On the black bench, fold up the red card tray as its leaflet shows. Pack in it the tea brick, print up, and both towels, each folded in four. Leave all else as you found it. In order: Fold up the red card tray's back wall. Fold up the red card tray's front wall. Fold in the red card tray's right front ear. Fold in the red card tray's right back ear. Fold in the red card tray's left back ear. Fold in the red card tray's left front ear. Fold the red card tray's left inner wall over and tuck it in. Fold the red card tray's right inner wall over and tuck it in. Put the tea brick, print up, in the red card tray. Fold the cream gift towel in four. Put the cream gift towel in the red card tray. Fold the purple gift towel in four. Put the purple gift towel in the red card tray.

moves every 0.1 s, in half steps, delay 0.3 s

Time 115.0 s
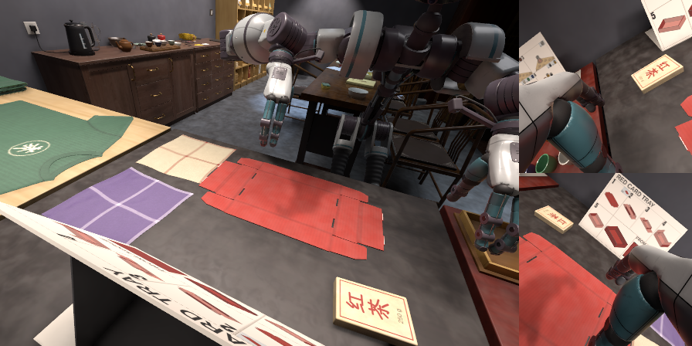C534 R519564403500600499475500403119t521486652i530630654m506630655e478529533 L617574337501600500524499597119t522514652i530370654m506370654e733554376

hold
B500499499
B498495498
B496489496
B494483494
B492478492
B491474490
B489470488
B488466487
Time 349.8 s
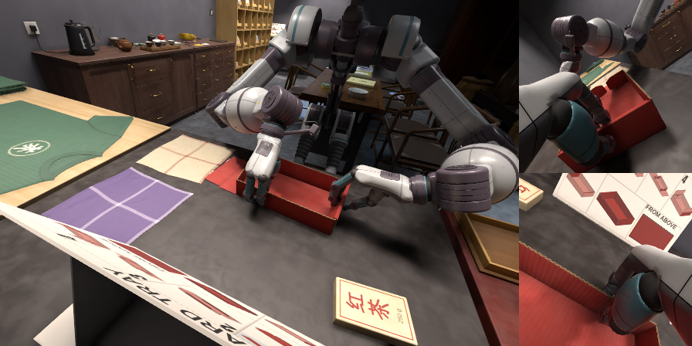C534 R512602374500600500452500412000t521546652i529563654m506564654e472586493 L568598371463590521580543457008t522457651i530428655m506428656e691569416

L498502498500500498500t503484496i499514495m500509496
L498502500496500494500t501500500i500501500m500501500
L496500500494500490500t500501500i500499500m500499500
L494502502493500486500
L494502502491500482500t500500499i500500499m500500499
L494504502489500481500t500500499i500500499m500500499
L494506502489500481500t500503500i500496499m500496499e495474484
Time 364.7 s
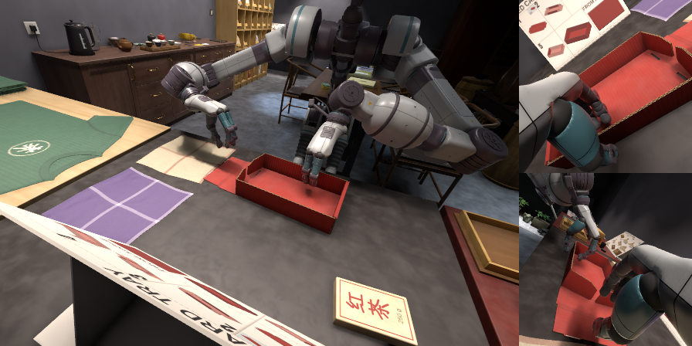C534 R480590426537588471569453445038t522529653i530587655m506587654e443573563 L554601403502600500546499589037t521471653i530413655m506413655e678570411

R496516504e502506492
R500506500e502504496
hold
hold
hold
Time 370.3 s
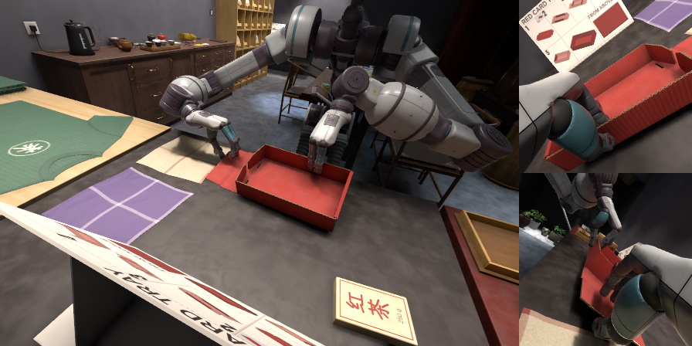C534 R485600426542587473573450453038t521529653i530587655m506587654e447580559 L554591403502600500546499589000t521454653i529437655m506436655e675567409

R504500498t500501500 L500522502
R506498498 L500528502
R506498496 L500530502e506508506
R506498496 L502530502e508506504
Rt500502500 L502526502
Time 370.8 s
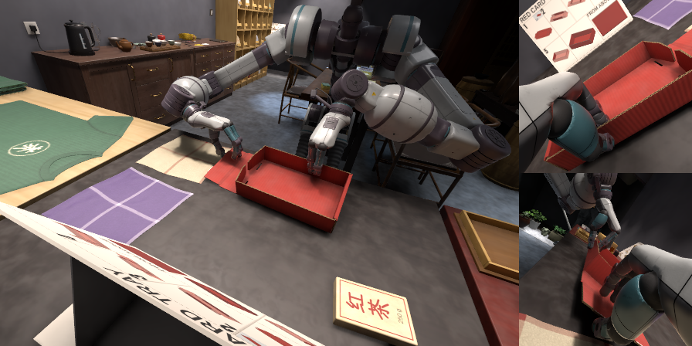C534 R487599425542587473573450453038t521528653i530587655m506587654e447580558 L554594403502600500546499589000t521454653i529437655m506436655e676568410

R504500498 L502520502
R502498498 L500514500
Rt500502500 L500510500
L500506500
Rt500502500
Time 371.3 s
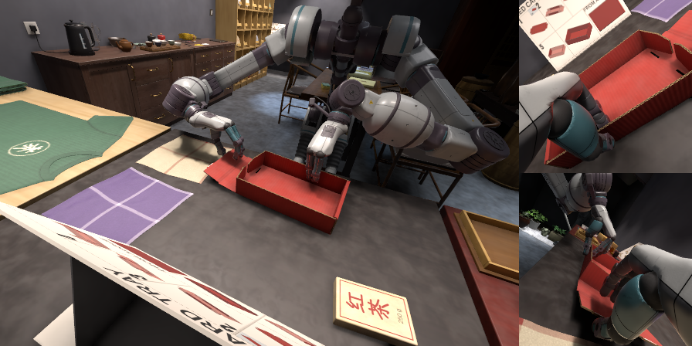C534 R488599424542587473573450453038t521528653i530587655m506587654e447581558 L554600403502600500546499589000t521455653i529437655m506436655e678570411

hold
hold
Rt500502499 L500504500
L500506500
R502500500 L500508500
hold
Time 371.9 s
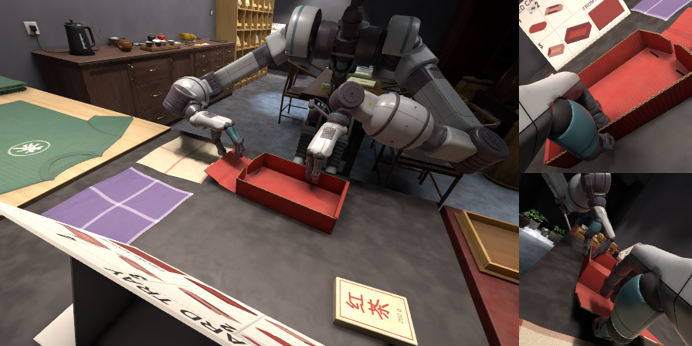C534 R488599424542587473573450453038t521529654i530587655m506587654e447581558 L554600403502600500546499589000t521455653i529437655m506436655e678570411

L500508500
hold
Rt500501500
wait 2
R502492498 L500510500
R506482496498500498500
R512472493t500501500e496492494
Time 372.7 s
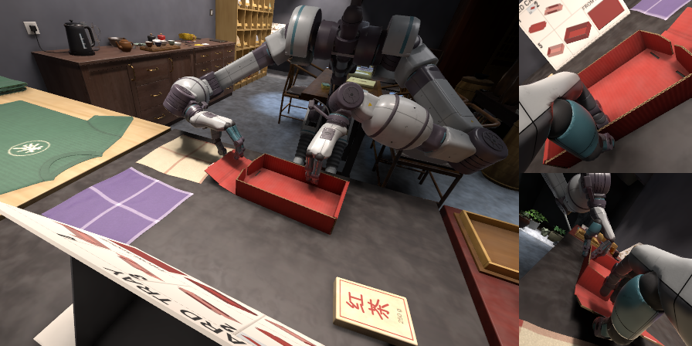C534 R488599424542587473573450453037t521530653i530587655m506587654e447581558 L554601403502600500546499589000t521455653i528437655m506437654e678571411

R516468491e494490490
R519466487500498498500t500501500e495492484
R519470485t500501500
R521472481500498498500
R521474477500496500500
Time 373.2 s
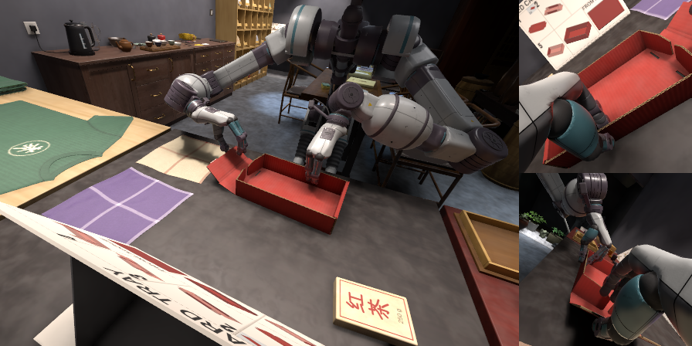C534 R491592422543586473573449454039t521528653i530587655m506587654e446579556 L554601403502600500546499589000t521455653i528437655m506437654e678571411

R523476475t500504500
R523476473500496500500
R523478473500496500500
R523480471498494500500t500504499
R522482469
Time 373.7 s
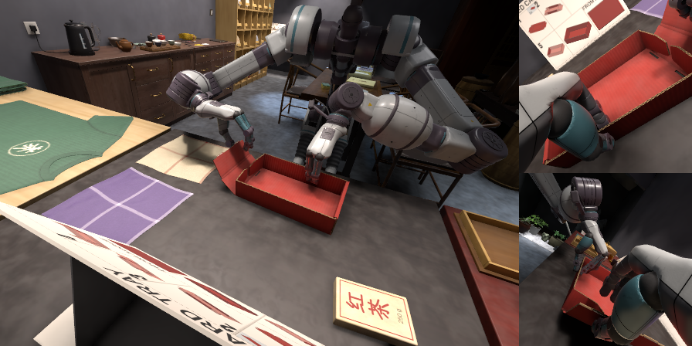C534 R497585417544586474574449456038t522528654i530587655m506587654e446579548 L554601403502600500546499589000t521455653i528437655m506437654e678571411

R524482469500496500500
R524484469
R526486469500498500500
R524490469t499501500
R523494471500498500500
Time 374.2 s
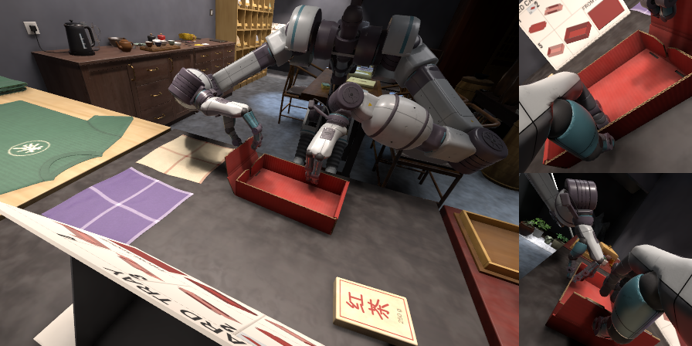C534 R502581411545586476575449459036t522530653i530587655m506587654e448580537 L554601403502600500546499589000t521455653i528437655m506437654e678571411

R525498473e508500468
R525500475500498500500t499501500e507500472
R519498479498498500500t499500500e507502478
R515502485e507504484
R506502492
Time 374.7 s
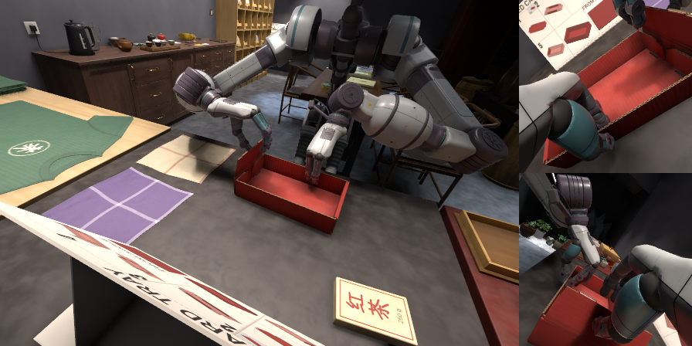C534 R508579404545586477576449460037t522530653i530587655m506587654e450580529 L554601403502600500546499589000t521455653i528437655m506437654e678571411

hold
hold
R488496503i500498500m500498500
R475492511500500498500t499501500i500495500m500495500
R459490518i500495500
R451490524498500498500t500507498i499497499m500500499
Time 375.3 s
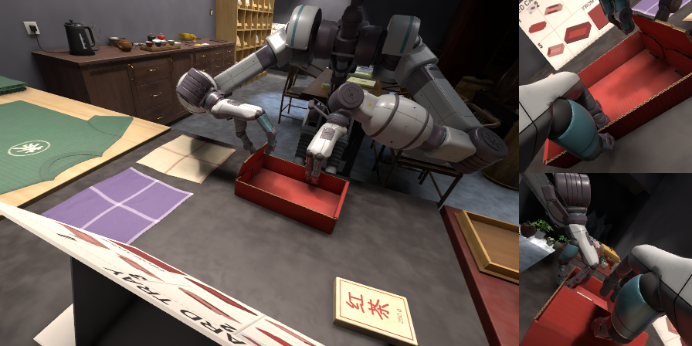C534 R510579402545586476576449461038t522529653i530587655m506587654e451581527 L554601403502600500546499589000t521455653i528437655m506437654e678571411

R445492525498500498500
R445496527t501508499i500498500m500499500
R445502527500500496500i500498500m500498500
R445506527498500496500t500505500e488490533
R443512525t500503500m500499500
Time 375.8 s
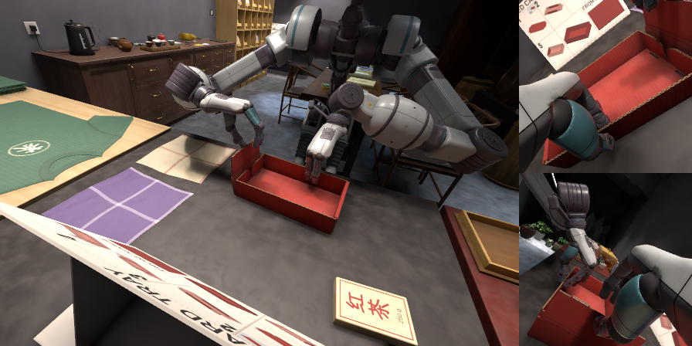C534 R499577408547585475575447461029t521534652i529582654m506584654e448579534 L554601403502600500546499589000t521455653i528437655m506437654e678571411

R443512525498500498500t500503500i500498500m500498500
R447518525500500496500t500503500i500497500m500498500
R449520524500500496500t499495501i500502501m500500501
R455526520
R461528518500498498500
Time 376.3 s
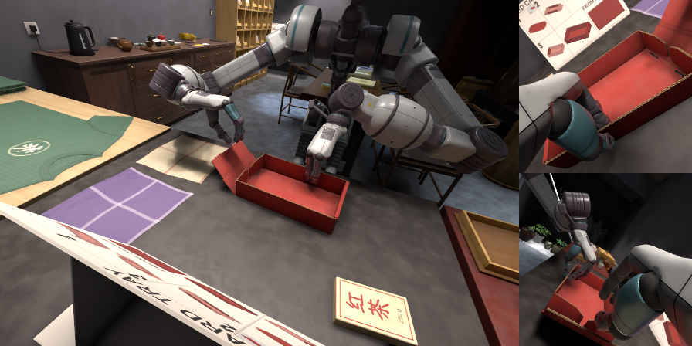C534 R486579415549583474574444462020t522540652i530579654m506581654e446578542 L554601403502600500546499589000t521455653i528437655m506437654e678571411

R471526515 Lt501478491m500506496
R480522509500500500500
R490512504
hold
L500510500
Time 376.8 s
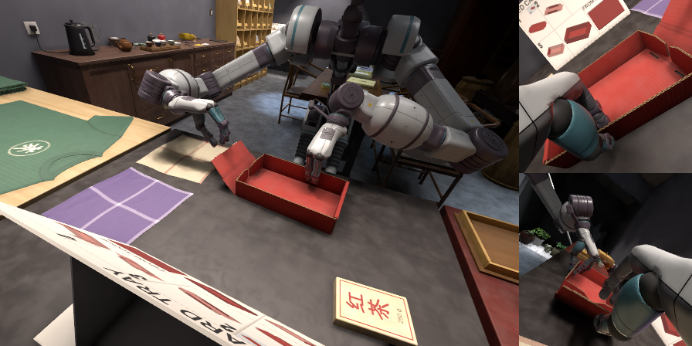C534 R476585420551582474573443462026t521535653i530581655m506581655e446579546 L554601403502600500546499589000t521455653i528437655m506437654e678571411

hold
hold
R498510498
R498518498e500502500 Lm501505498
R498528496e502504500
R500530494500498500500e504508496
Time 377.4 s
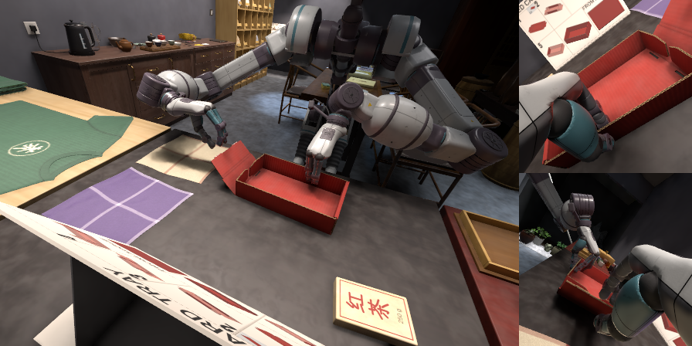C534 R475586420551582474573443462026t521535653i530581655m506581655e446579547 L554601403502600500546499589000t521455652i528437655m505437654e678571411

R508530492e508512494
R517528489e510514494
R523518487e508510492
R527508485e506508492
R533502484
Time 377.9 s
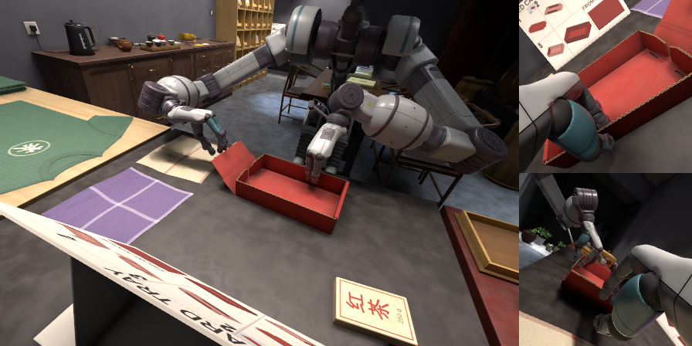C534 R476592418551582474573443463026t521535653i530581655m506581655e448581546 L554601403502600500546499589000t521455652i528437655m506436654e678571411

R537502482502500500500m499505502
R539502480m499507502 L500512498
R539504480m500507503
R537496480m500505502
R533492482
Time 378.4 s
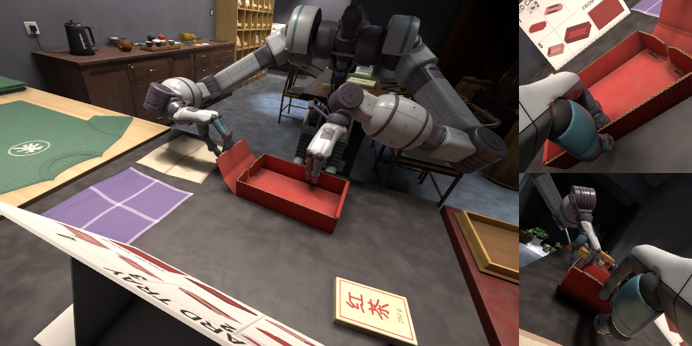C534 R483591415552581473572441463026t521535653i530581655m505580654e449583544 L554601404502600500546499589000t520455652i528437655m506437654e678571411

R531490483m500500501 L500510498
R529490483m500498500
R529492483m500497499
R529494481m500497499
R531496481e501498484
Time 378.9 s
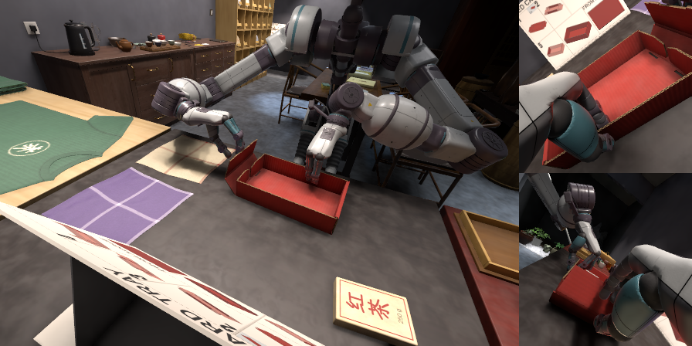C534 R491588411551582474573442463028t521534653i530581655m506584656e450584539 L554601403502600500546499589000t520455652i528437655m506437654e678571411

R531498483e503500486
R529500485
R529506483
R527514483
R527522485500500502500
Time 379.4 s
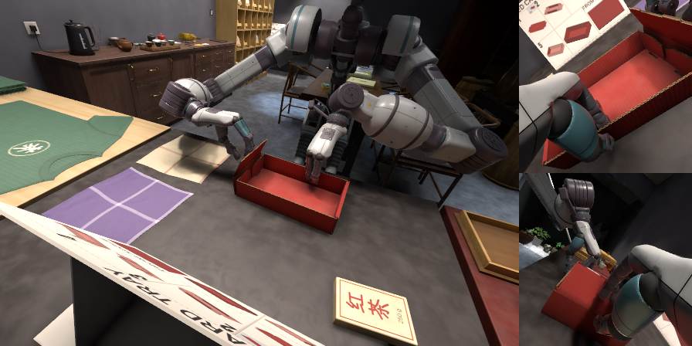C534 R498587408551582474573443463026t521534653i530581655m506581655e451584535 L554601403502600500546499589000t520455652i528437655m506437654e678571411

R523528487504500506500
R521530489506500510500
R514528491509500516500i501500500
R510522492511500521500
R506514494511500521500
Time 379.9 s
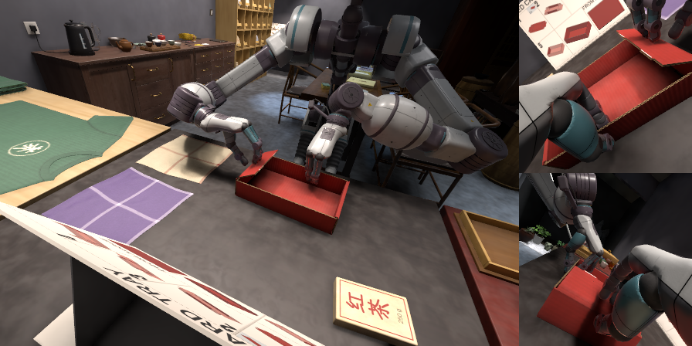C534 R504591404549584475575446462027t521534653i529581655m506581654e453586532 L554601403502600500546499589000t520455652i528437655m506437654e678571411

R504510496507500516500
R500508498506500510500
hold
Rm501501500
hold
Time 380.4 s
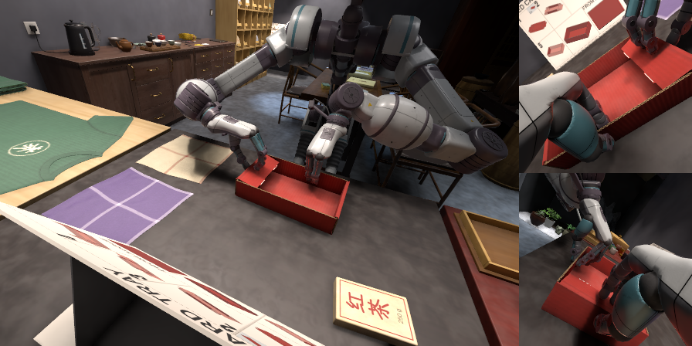C534 R505594404537591481581459459027t521534653i530581655m506581654e451582529 L554601403502600500546499589000t520455652i528437655m506437654e678571411

hold
R500506500
hold
R500506500502500502500m500499501
R500508498504500506500
R502510498506500510500m499499501
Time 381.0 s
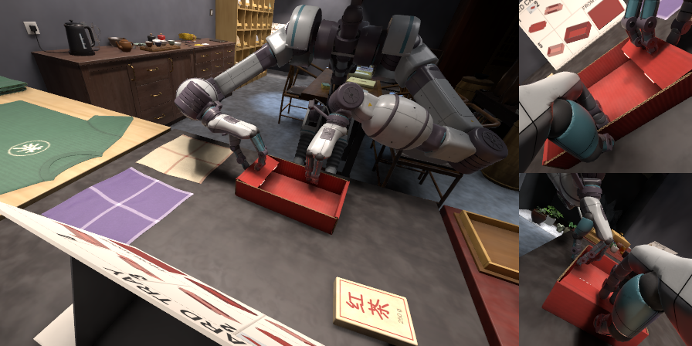C534 R505594404536591481581459459027t521534653i530581655m506582654e451582528 L554601403502600500546499589000t520455652i528437655m506437654e678571411

R502512498507500512500
R502512498509500514500
R500510496509500514500m500499500e491478486
R500510496507500514500
R500512498507500514500i499500500
